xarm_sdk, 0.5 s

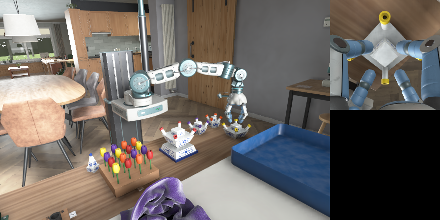R 521 413 851, 0 0 -100, 14 99 0, 59, tips 0 -39 157, 38 0 157, 0 39 158, -38 0 157. Base. Camera 1204 -551 1306, -78 53 -32, 57 82 -5
arm.set_servo_cartesian([520.5, 413.5, 851.3, -179.9, -0.1, 171.9])
arm.set_gripper_position(312)
arm.move_thumb(0.0, -39.2, 157.3)
arm.move_index(38.5, 0.0, 157.2)
arm.move_middle(0.0, 38.7, 157.6)
arm.move_ring(-38.4, 0.0, 157.2)
base.move(0.0, 0.0, 0.0)

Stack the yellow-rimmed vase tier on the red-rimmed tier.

arm.set_servo_cartesian([526.9, 417.5, 802.4, -180.1, 0.1, 171.9])
arm.set_gripper_position(231)
arm.move_thumb(0.0, -30.5, 157.4)
arm.move_index(32.0, 0.0, 157.2)
arm.move_middle(0.0, 30.5, 157.6)
arm.move_ring(-31.9, 0.0, 157.2)
